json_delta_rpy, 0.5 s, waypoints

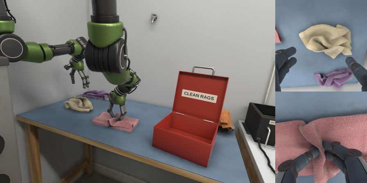R 464 -64 22, 0 -1 -100, 5 -100 1, 3, tips 0 -11 145, 12 9 146, -12 10 146. L 506 226 166, 14 -1 -99, 17 98 2, 100, tips 0 59 145, 12 -58 147, -12 -58 147. Base. Camera -257 -481 397, 89 38 -25, 41 -91 7

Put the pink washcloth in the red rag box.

{"right": {"position": {"x": -1.0, "y": -0.7, "z": 46.0}, "rotation": {"roll": 0.4, "pitch": 0.1, "yaw": -1.2}, "grip": 0.00, "thumb": {"thumb_x": 0.0, "thumb_y": 24.5, "thumb_z": -13.6}, "index": {"index_x": 0.0, "index_y": -19.4, "index_z": -9.0}, "middle": {"middle_x": 0.0, "middle_y": -18.8, "middle_z": -8.9}}, "left": {"position": {"x": 0.1, "y": 0.0, "z": -0.1}, "index": {"index_x": 0.0, "index_y": -0.4, "index_z": -0.1}, "middle": {"middle_x": 0.0, "middle_y": -0.4, "middle_z": -0.1}}, "base": {"forward": -0.1, "left": 0.1, "turn_left": 0.0}}
